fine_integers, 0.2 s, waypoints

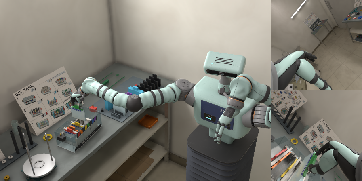R 412 -743 1084, 1 -9 -100, 16 -98 9, 20, tips 13 16 104, 13 60 105, 6 37 53. L 454 187 1352, 0 0 -100, -100 0 0, 81, tips 13 10 103, 18 -89 104, 3 -90 105. Base. Camera 1420 576 2203, -64 -55 -54, -62 78 -4
41185,-74275,108367,30461,2403,80,1981,1288,1626,10438,1256,6003,10508,558,3732,5348,45391,18744,135188,-22203,22189,-10,8060,1269,1032,10331,1783,-8904,10426,346,-8954,10525,0,0,0

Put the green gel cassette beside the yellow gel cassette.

41153,-74251,108393,30459,2407,99,495,1382,2758,10242,1352,5016,10290,560,3740,5349,45403,18784,135175,-22211,22196,1,8060,1269,1033,10331,1783,-8904,10426,346,-8954,10525,5,1,-1
